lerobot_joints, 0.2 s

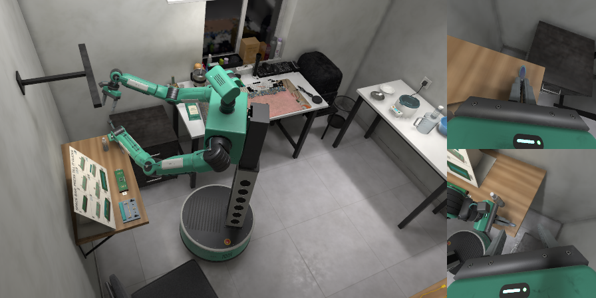R joints 58 20 -21 62 -125 95 -48, 798 -249 1012, 24 44 -87, 89 -46 1, 70. L joints 55 -6 -61 47 51 -49 -12, 752 -163 821, 36 -50 -79, -80 -60 1, 6. Torso joints 683. Base. Camera 95 1255 2459, -3 -66 -75, -99 -8 11
{"right_j1.pos": 58.0, "right_j2.pos": 20.0, "right_j3.pos": -20.8, "right_j4.pos": 62.4, "right_j5.pos": -125.3, "right_j6.pos": 94.6, "right_j7.pos": -48.3, "right_grip.pos": 63, "left_j1.pos": 55.3, "left_j2.pos": -6.0, "left_j3.pos": -60.6, "left_j4.pos": 46.5, "left_j5.pos": 50.9, "left_j6.pos": -49.3, "left_j7.pos": -11.7, "left_grip.pos": 6, "t1.pos": 682.9, "forward.pos": 0.0, "left.pos": 0.0, "turn_left.pos": 0.0}

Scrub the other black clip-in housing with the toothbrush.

{"right_j1.pos": 58.1, "right_j2.pos": 20.0, "right_j3.pos": -20.9, "right_j4.pos": 62.1, "right_j5.pos": -125.3, "right_j6.pos": 94.5, "right_j7.pos": -48.4, "right_grip.pos": 63, "left_j1.pos": 55.2, "left_j2.pos": -6.3, "left_j3.pos": -60.5, "left_j4.pos": 45.6, "left_j5.pos": 51.1, "left_j6.pos": -48.9, "left_j7.pos": -12.2, "left_grip.pos": 0, "t1.pos": 682.8, "forward.pos": 0.0, "left.pos": 0.0, "turn_left.pos": 0.0}
